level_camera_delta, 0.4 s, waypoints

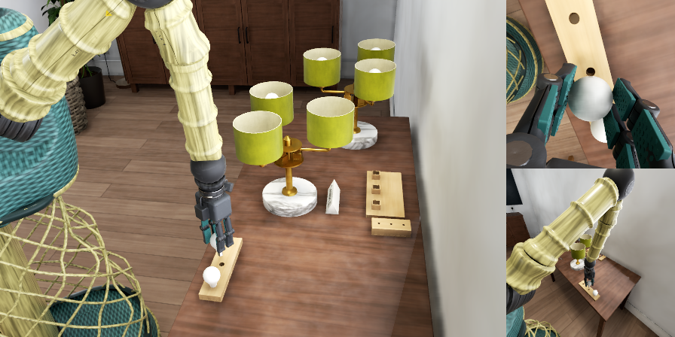R -154 823 962, -1 100 0, 69 1 -72, 42. Base. Camera 937, -4 53 84, 100 7 0

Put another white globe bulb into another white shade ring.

R551382542500447499497 B500500500
